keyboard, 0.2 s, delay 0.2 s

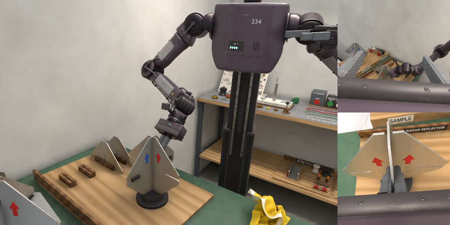R -29 432 816, -47 67 -57, -77 0 64, 3. L 390 16 793, -99 7 7, 7 -3 100, 110. Base. Camera 634, 1 33 95, 100 -2 0

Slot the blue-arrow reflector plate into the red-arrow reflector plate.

R> z13
